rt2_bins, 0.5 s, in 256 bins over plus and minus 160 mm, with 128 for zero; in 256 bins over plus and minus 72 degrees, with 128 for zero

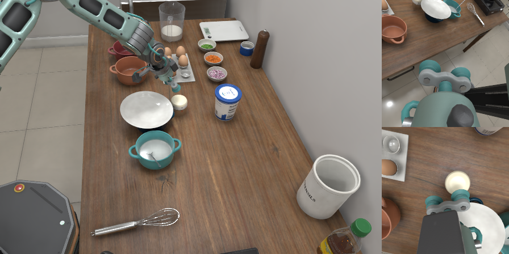R 637 -427 118, 41 -14 -90, -33 -95 0, 40. L 466 40 302, -8 -79 -61, -99 0 14, 40. Camera -40 -915 844, 57 33 -75, 56 -83 6

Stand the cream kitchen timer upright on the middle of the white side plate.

0 131 126 113 133 143 128 255 128 128 128 128 128 128 0
